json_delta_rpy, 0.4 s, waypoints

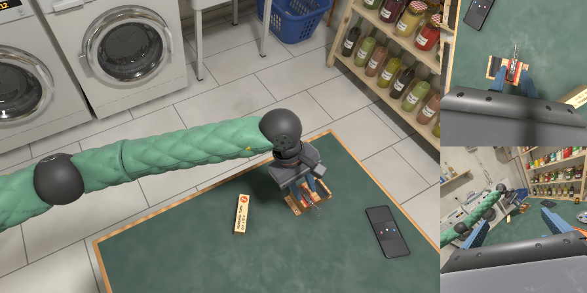R 766 -386 1057, 65 74 -17, 71 -68 -20, 110. L 1082 -17 816, 20 -42 -88, -96 8 -26, 30. Camera 729 -186 1521, 30 46 -83, 84 -55 0

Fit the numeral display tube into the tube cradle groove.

{"right": {"position": {"x": -0.6, "y": 0.0, "z": 0.6}, "rotation": {"roll": -0.1, "pitch": -0.1, "yaw": 0.0}}, "left": {"position": {"x": -24.5, "y": 33.1, "z": 62.6}, "rotation": {"roll": -0.4, "pitch": -0.1, "yaw": 0.0}, "grip": 0.55}}
